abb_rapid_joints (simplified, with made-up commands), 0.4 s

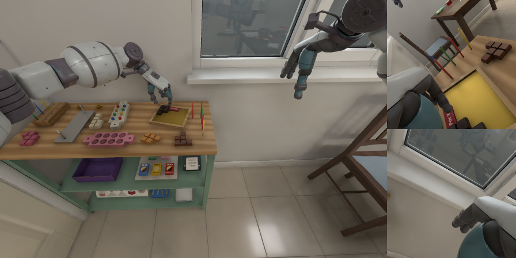R joints 102 50 -48 113 -122 97 -132, 748 -236 280, 0 0 -100, 100 0 0, 119, tips 21 -14 152, 30 130 154, 6 130 155. L joints 115 46 -89 67 123 -72 -80, 851 290 71, 7 0 -100, 5 100 0, 36, tips 21 -19 153, 21 -97 155, 9 -54 92. Torso joints 384. Base. Camera 233 14 517, 70 12 -70, 17 -99 0
T_ROB_R: MoveAbsJ [102.2,50.4,-47.8,113.0,-121.7,96.9,-132.2], v10, fine, tool0;
T_ROB_R: g_MoveTo 119.0;
T_ROB_R: Set_thumb [21.3,-13.5,151.9];
T_ROB_R: Set_index [30.0,129.6,153.6];
T_ROB_R: Set_middle [5.7,130.2,154.5];
T_ROB_L: MoveAbsJ [115.3,45.8,-89.1,66.8,123.0,-72.4,-80.0], v10, fine, tool0;
T_ROB_L: g_MoveTo 36.3;
T_ROB_L: Set_thumb [21.3,-18.9,153.1];
T_ROB_L: Set_index [21.2,-97.0,154.6];
T_ROB_L: Set_middle [8.6,-54.2,92.1];
Set_torso [384.1];
Set_base [0.0,0.0,0.0];

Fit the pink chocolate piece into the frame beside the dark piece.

T_ROB_R: MoveAbsJ [102.4,50.3,-47.8,113.2,-121.7,97.0,-132.1], v10, fine, tool0;
T_ROB_L: MoveAbsJ [118.2,50.5,-90.6,72.7,122.1,-68.2,-71.0], v100, fine, tool0;
T_ROB_L: g_MoveTo 39.1;
T_ROB_L: Set_thumb [21.3,-16.9,153.1];
T_ROB_L: Set_index [21.2,-98.1,154.6];
T_ROB_L: Set_middle [8.6,-54.3,92.3];
